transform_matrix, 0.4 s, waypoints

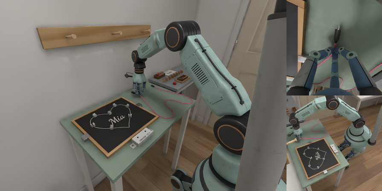R 546 -158 813, -1 0 -100, -13 -99 0, 0, tips 0 -10 148, 6 4 148, -3 4 147. Base. Camera -10 448 1271, 56 -66 -50, -75 -66 3
matrix: 0.991 -0.134 -0.014 0.546 -0.134 -0.991 0.003 -0.158 -0.015 -0.001 -1.000 0.813; gripper: 0.000; thumb: 0.000 -0.010 0.148; index: 0.006 0.004 0.148; middle: -0.003 0.004 0.147
base: 0.000 0.000 0.000

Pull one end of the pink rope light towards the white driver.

matrix: 0.999 0.049 -0.016 0.546 0.049 -0.999 -0.001 -0.147 -0.016 0.000 -1.000 0.814; gripper: 0.039; thumb: 0.000 0.020 0.128; index: -0.027 -0.015 0.117; middle: 0.028 -0.016 0.117
